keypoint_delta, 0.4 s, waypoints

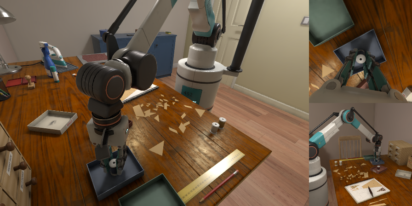R -98 382 274, 0 100 0, -99 0 12, 25. Camera 425, 2 53 85, 100 -5 0

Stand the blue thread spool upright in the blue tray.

R500501500524501498475501503
